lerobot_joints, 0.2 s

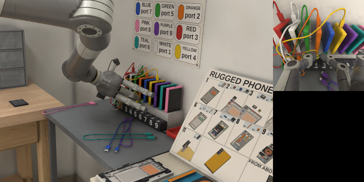R joints 54 94 56 107 32 -83 45, 737 -133 89, 78 -37 -50, -39 -92 6, 10, tips 0 -18 175, 30 123 159, 0 15 178, -30 124 157. Torso joints 917. Base. Camera -263 -810 473, 80 53 -29, 56 -83 4
{"j1.pos": 54.2, "j2.pos": 93.6, "j3.pos": 56.3, "j4.pos": 107.0, "j5.pos": 32.5, "j6.pos": -82.8, "j7.pos": 44.6, "grip.pos": 7, "thumb_x.pos": 0.0, "thumb_y.pos": -17.9, "thumb_z.pos": 175.3, "index_x.pos": 30.3, "index_y.pos": 122.9, "index_z.pos": 158.7, "middle_x.pos": 0.0, "middle_y.pos": 15.5, "middle_z.pos": 177.7, "ring_x.pos": -30.3, "ring_y.pos": 124.5, "ring_z.pos": 157.3, "t1.pos": 916.6, "forward.pos": 0.0, "left.pos": 0.0, "turn_left.pos": 0.0}

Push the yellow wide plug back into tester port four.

{"j1.pos": 53.4, "j2.pos": 93.5, "j3.pos": 56.1, "j4.pos": 105.1, "j5.pos": 32.1, "j6.pos": -80.9, "j7.pos": 44.1, "grip.pos": 8, "thumb_x.pos": 0.0, "thumb_y.pos": -18.9, "thumb_z.pos": 175.6, "index_x.pos": 30.3, "index_y.pos": 124.6, "index_z.pos": 157.1, "middle_x.pos": 0.0, "middle_y.pos": 16.8, "middle_z.pos": 178.0, "ring_x.pos": -30.3, "ring_y.pos": 124.8, "ring_z.pos": 157.1, "t1.pos": 916.6, "forward.pos": 0.1, "left.pos": 0.0, "turn_left.pos": 0.0}
